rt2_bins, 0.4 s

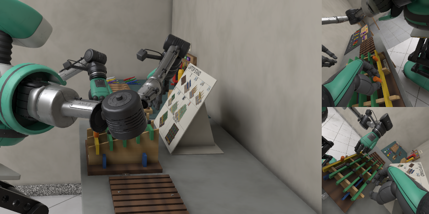R 455 -304 199, -1 0 -100, 35 94 0, 22, tips 15 28 125, 23 65 125, 6 65 125, -10 41 66, -22 39 60. L 387 -90 119, -4 2 -100, 42 91 0, 8, tips 15 -35 124, 24 -59 125, 6 -57 125, -10 -43 56, -22 -41 51. Base. Camera -560 -1322 531, 70 68 -23, 70 -71 3

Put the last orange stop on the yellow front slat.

0 128 128 128 128 128 128 196 128 128 128 128 128 128 128 128 128 128 128 128 128 128 128 128 128 120 128 128 128 255 128 128 128 128 128 128 128 128 128 128 128 128 128 128 128 128 128 128
